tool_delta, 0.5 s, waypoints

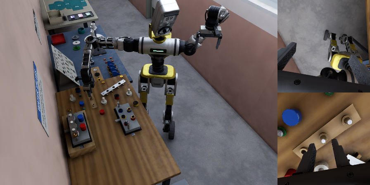R -406 1169 1196, 0 100 0, 6 0 100, 34. L 389 716 1122, 0 100 0, -99 0 14, 110. Base. Camera 2097, -2 70 72, 100 3 0

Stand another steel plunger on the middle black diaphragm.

R500499534500500500500 L500500500 B500500500
